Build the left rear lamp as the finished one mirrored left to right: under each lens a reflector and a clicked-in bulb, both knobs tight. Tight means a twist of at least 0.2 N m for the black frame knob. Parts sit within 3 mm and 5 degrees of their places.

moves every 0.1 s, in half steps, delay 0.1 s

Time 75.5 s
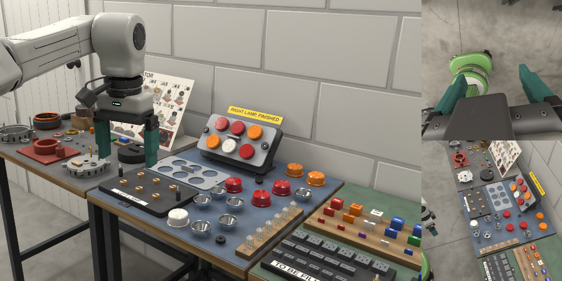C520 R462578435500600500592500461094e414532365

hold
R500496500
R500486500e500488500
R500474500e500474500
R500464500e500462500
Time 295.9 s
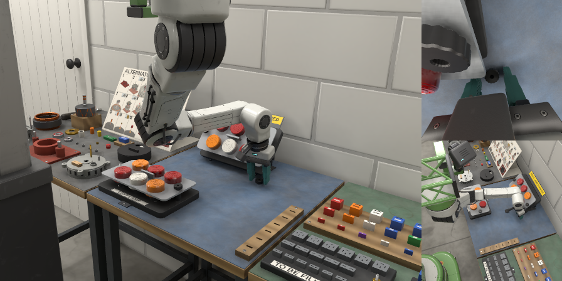C520 R544650565511598518586500449042e466585512

hold
hold
R498498499500500500460
R498500499500500500460
R500500500500500500460
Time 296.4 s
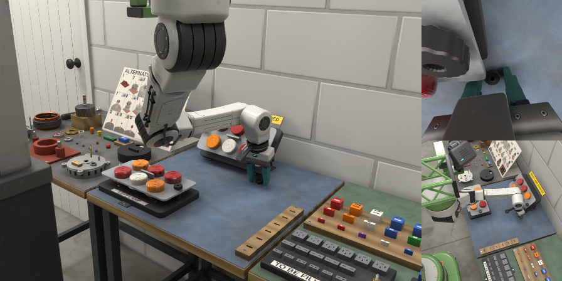C520 R544651565511598518586500449042e466585512

hold
R500498500502500501467
hold
R500496500
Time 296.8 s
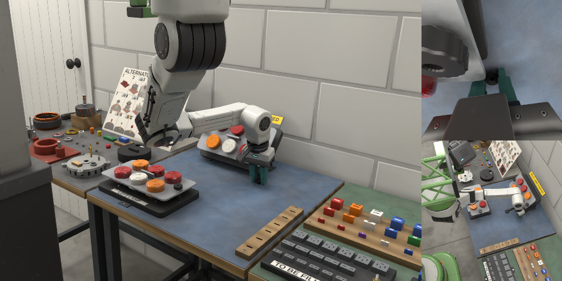C520 R544651565511598518586500449025e466585512

R498484496
R492468494498498499500e484488506
R469452492498494499500
R442444490500488500500
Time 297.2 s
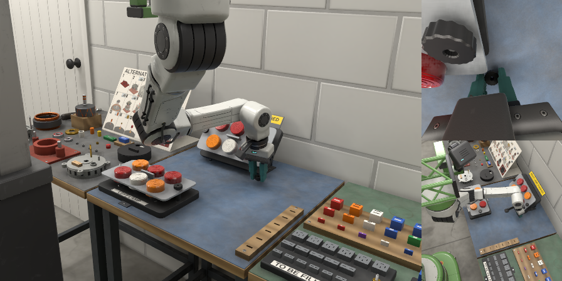C520 R541645564511598518587500451025e462584512

R415456494500482500500
R399476500499480502500
R393486501499480502500e432496457
R392486500500478500500e433494453
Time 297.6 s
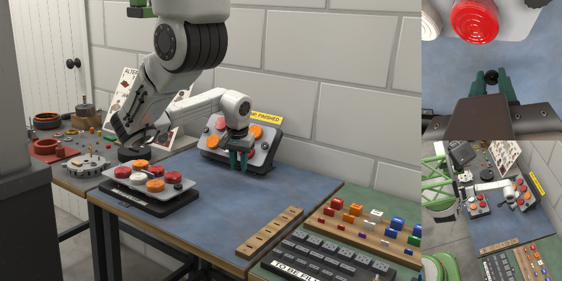C520 R521638564508598520593500463025e448583504

R390486499500478500500
R391486502499480502500
R391486502499480502500
R392484500500478500500
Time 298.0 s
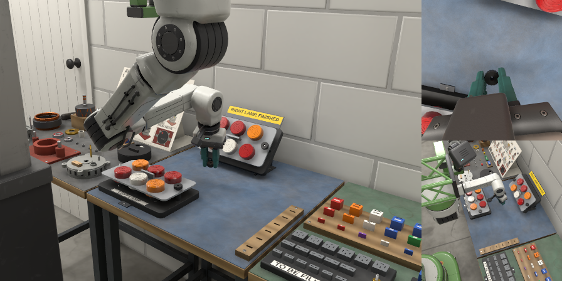C520 R497635564504598521598500478025e435582493

R392484500500478500500
R391486502500478500500e457484457
R389486501500478500500
R390486499500478500500
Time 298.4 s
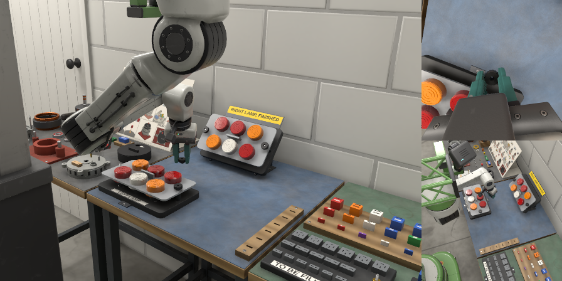C520 R473632564501598521600500495025e426579483

R392486500499478502500
R393486501499480502500
R392486500500480500500
R392484500500478500500e473478472
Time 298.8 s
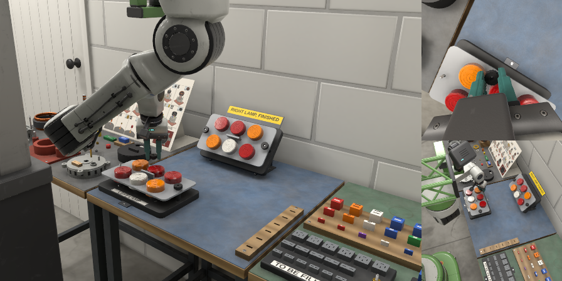C520 R450629564498598521599500510025e420577475

R398486502500480500500
R408488501500482500500
R432490501500486500500
R460492499502492501500
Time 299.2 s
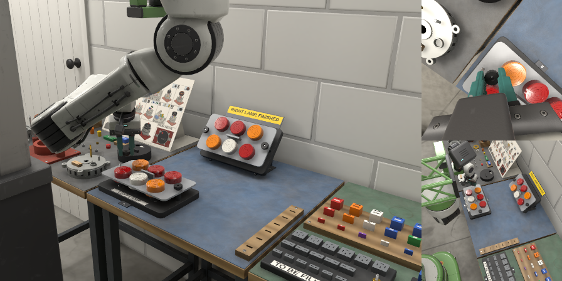C520 R431626564496598520597499523025e416573471

R481498499
R493500500499498502500
R500500500
R503498499500500500500
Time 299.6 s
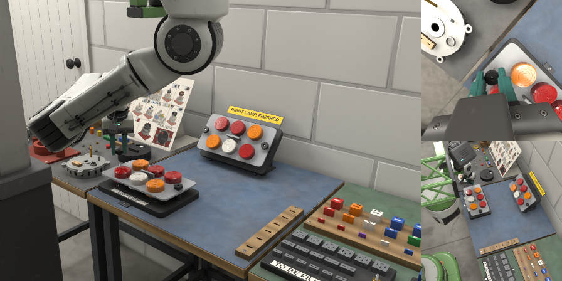C520 R428626564494598520597501525025e416573471

hold
R500502500
R501518498
R502534497
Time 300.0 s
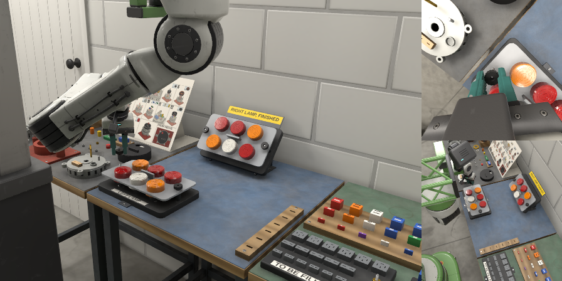C520 R428627564495598520597500525025e416573471

R502538497
R498534499
R500526500
R500520500
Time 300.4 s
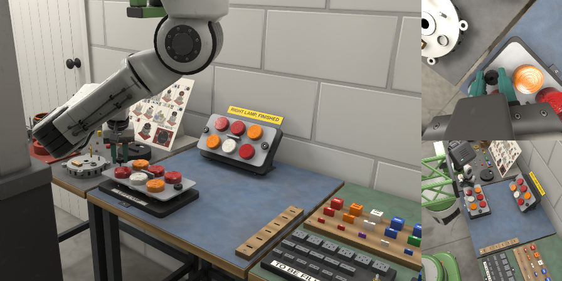C520 R429634564495598521597500525025e419577470

R501514498
hold
hold
R501500498498500499511
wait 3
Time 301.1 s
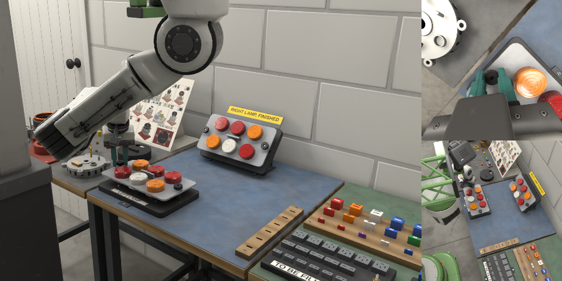C520 R429636564495598521597500525025e419577470

hold
hold
R500498500494500498500e495488511
R501498498483500496500e495478533
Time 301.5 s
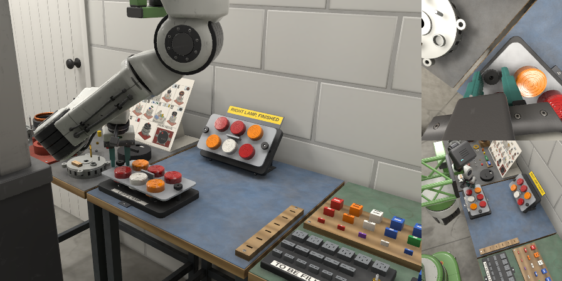C520 R429636564495598520597500525036e419576471

R499500497476500493500
R501502498474500492500
R500502500479500496500
R501502498489500498500
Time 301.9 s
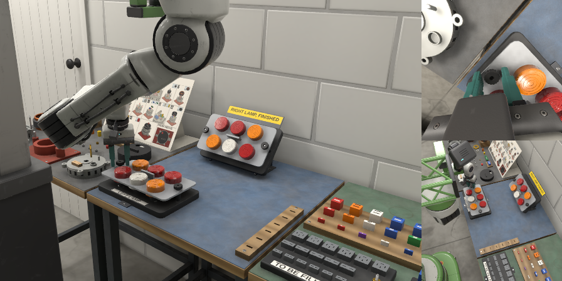C520 R429636564499600503597500525036e419572481

hold
R498498499
hold
hold
R500500500500458500497
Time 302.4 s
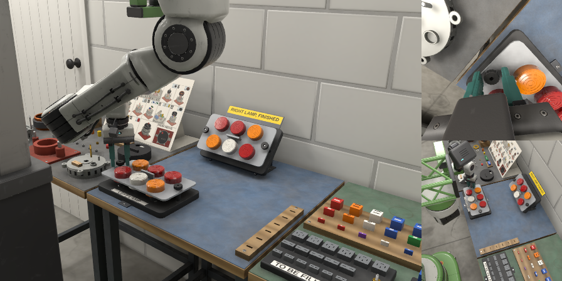C520 R429637564500600500597500525036e419572481

R500500500500416500500
R503500499500400500500e516522498
R500498500500398500500
R500500500500398500500
